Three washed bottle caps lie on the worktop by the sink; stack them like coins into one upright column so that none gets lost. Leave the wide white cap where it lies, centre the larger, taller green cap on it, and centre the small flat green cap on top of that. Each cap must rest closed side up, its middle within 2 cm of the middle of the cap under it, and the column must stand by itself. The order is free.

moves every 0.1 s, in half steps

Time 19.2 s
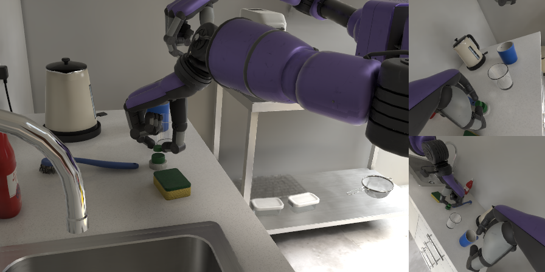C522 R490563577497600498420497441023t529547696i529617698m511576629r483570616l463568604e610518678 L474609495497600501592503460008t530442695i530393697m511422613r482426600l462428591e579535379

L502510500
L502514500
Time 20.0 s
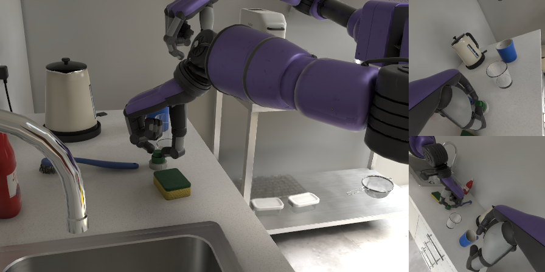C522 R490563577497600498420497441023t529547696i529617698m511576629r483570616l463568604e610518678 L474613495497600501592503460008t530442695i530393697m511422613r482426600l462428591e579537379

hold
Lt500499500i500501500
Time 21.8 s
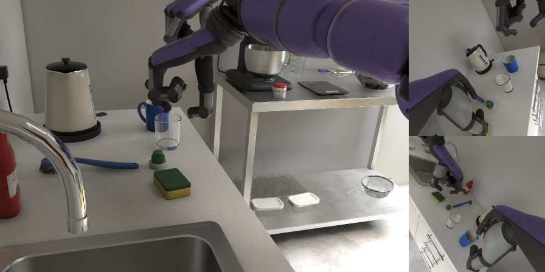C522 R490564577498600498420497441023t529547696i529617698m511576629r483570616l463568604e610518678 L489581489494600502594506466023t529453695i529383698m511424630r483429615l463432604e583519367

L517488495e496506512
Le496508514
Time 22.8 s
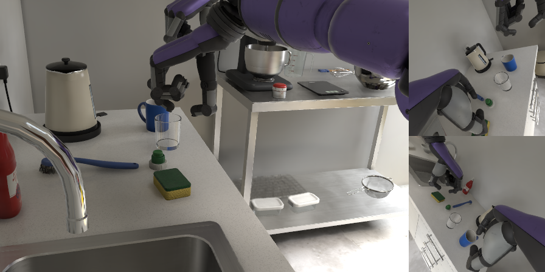C522 R490564577497600498420497441023t529547696i529617698m511576629r483570616l463568604e610518678 L490581488497600501594503466023t529453695i529383698m511424630r483430616l463432604e583517367

hold
hold
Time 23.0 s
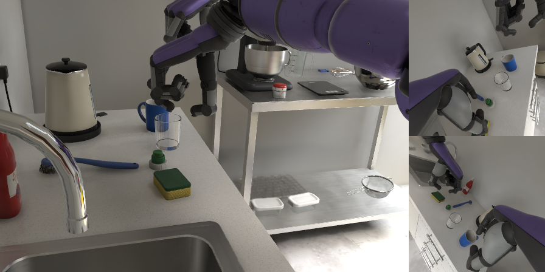C522 R490563577497600498420497441023t529547696i529617698m511576629r483570616l463568604e610518678 L490581488497600501594503466023t529453695i529383698m511424630r483430616l463432604e583517367

done
